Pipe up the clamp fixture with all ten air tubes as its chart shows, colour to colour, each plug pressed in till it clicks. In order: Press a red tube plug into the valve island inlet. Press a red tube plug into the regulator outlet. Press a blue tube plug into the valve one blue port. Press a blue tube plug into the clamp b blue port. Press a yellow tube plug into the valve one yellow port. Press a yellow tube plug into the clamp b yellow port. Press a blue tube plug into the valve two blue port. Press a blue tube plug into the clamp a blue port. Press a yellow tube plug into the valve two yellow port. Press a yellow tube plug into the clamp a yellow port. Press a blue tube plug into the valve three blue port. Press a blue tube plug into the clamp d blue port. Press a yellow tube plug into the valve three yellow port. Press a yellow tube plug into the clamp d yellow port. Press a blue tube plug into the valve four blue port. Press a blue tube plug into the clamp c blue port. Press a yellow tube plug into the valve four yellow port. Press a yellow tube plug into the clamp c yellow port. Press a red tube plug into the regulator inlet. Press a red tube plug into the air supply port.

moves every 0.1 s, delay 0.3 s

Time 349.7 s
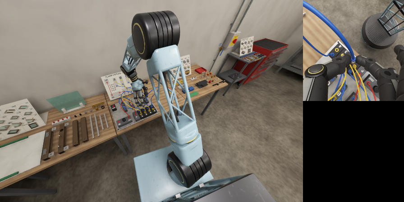C549 R486659409539590481455501411006t500484675i530596676m500513677r470594677e501526340 E483549

R485494532500541500500
R482502523498541499500
R482508517496541499500
R482510514495541500500
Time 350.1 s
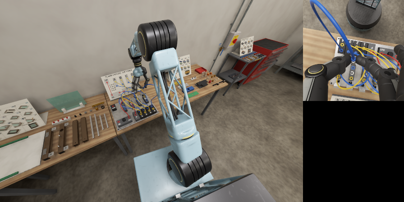C549 R482650428519593467413500450006t500484675i530596676m500513677r470594677e503534351 E483549

R482511513495541501500e501516516
R483513513494541502500e503513513
R486516512493541503500
R493522512492540505500
